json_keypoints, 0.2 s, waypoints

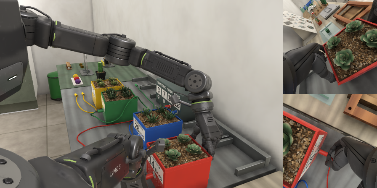R 454 28 854, -4 85 -53, 24 -50 -83, 0, tips 14 30 91, 16 45 93, 6 37 53, -8 34 48, -18 34 44. L 617 105 903, -12 5 -99, -46 88 10, 45, tips 10 0 101, 12 -79 101, 5 -36 63, -8 -34 55, -18 -33 50. Base. Camera 492 -432 1300, -8 92 -38, 100 9 1
{"right": {"points": [458.8, -73.8, 917.5, 451.9, 33.1, 862.7, 456.8, 23.1, 846.1], "thumb": [14.0, 29.7, 90.9], "index": [15.7, 44.6, 92.6], "middle": [5.6, 37.5, 52.8], "ring": [-7.9, 34.2, 48.3], "little": [-17.9, 34.0, 43.6]}, "left": {"points": [632.0, 99.0, 1021.6, 602.5, 134.0, 906.0, 632.3, 76.9, 899.3], "thumb": [10.0, -0.4, 101.0], "index": [11.7, -79.0, 101.2], "middle": [5.3, -36.4, 62.5], "ring": [-8.2, -34.3, 54.8], "little": [-17.6, -32.8, 49.8]}, "base": [0.0, 0.0, 0.000]}

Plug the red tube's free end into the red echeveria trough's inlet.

{"right": {"points": [470.1, -65.9, 921.6, 464.9, 40.3, 865.0, 468.9, 29.5, 848.2], "thumb": [18.0, 49.7, 77.9], "index": [20.7, 25.6, 76.6], "middle": [5.6, 37.7, 52.3], "ring": [-8.9, 35.2, 47.3], "little": [-17.9, 35.0, 42.6]}, "left": {"points": [627.6, 96.5, 1019.7, 598.2, 131.2, 904.1, 627.7, 74.3, 897.5], "thumb": [12.5, 0.1, 101.1], "index": [13.1, -79.2, 101.3], "middle": [5.4, -36.5, 62.3], "ring": [-8.2, -34.3, 55.0], "little": [-17.3, -32.8, 49.8]}, "base": [0.0, 0.1, 0.000]}
